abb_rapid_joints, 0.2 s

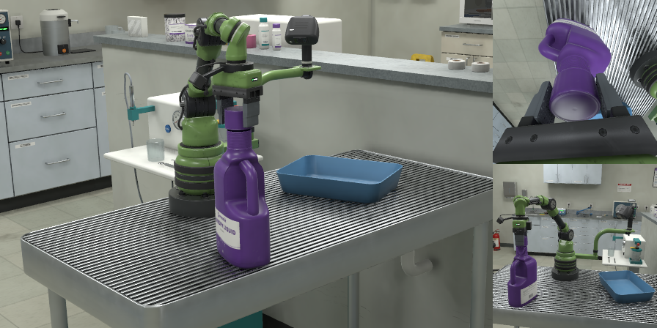R joints 24 37 56 -33 106 -156, 344 -152 306, 0 0 -100, -99 -15 0, 57. Camera 1646 -1213 649, -75 62 -25, 64 76 -3
MoveAbsJ [24.0,36.6,56.1,-33.4,105.9,-156.4], vmax, fine, tool0;
g_MoveTo 57.0;

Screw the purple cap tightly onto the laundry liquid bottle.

MoveAbsJ [24.0,36.4,58.6,-31.9,102.6,-154.9], vmax, fine, tool0;
g_MoveTo 47.0;
